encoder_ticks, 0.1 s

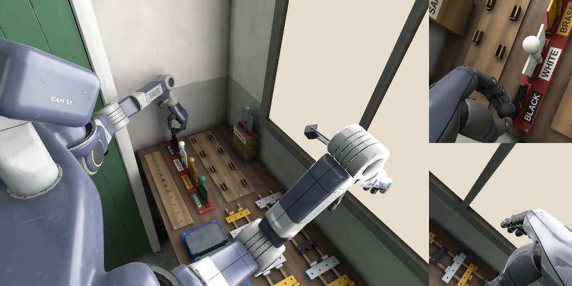R joints -10 67 15 87 -15 -115 -11, 581 -198 1259, 0 0 -100, 100 0 0, 96, tips 15 -12 123, 21 106 124, 4 106 125, -13 107 122, -28 104 102. L joints 58 72 -63 30 71 -83 -74, 488 577 987, -31 27 -91, -68 61 41, 17, tips 15 -30 124, 25 -63 125, 7 -62 125, -10 -42 56, -22 -42 51. Torso joints 710. Base. Camera 111 -338 1749, 42 63 -66, 83 -55 0
1935,2815,2214,3037,1881,742,1920,96,15,-12,123,21,106,124,4,106,125,-13,107,122,-28,104,102,2708,2868,1328,2395,2852,1099,1207,17,15,-30,124,25,-63,125,7,-62,125,-10,-42,56,-22,-42,51,710,0,0,2048

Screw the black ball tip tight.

1935,2815,2214,3038,1881,741,1920,96,15,-12,123,21,106,124,4,106,125,-13,107,122,-28,104,102,2676,2882,1329,2344,2863,1038,883,2,18,-63,110,22,-46,119,6,-47,118,-10,-42,57,-21,-41,51,709,0,0,2048
